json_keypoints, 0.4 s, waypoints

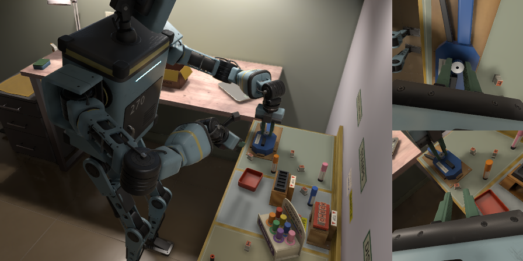R 461 50 1003, 35 68 -64, 88 -47 -1, 23. L 521 272 917, 1 0 -100, 100 0 1, 23. Base. Camera 707 -897 1770, -33 73 -59, 91 41 0
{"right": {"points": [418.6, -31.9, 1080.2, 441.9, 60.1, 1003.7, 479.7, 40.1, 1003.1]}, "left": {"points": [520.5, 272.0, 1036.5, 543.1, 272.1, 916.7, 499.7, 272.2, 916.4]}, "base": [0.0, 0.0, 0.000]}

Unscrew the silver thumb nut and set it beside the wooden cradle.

{"right": {"points": [418.3, -32.0, 1080.1, 441.6, 60.1, 1003.7, 479.4, 40.1, 1003.0]}, "left": {"points": [529.6, 278.3, 1053.9, 547.2, 276.3, 934.0, 513.8, 280.5, 933.8]}, "base": [-0.1, -0.2, 0.000]}
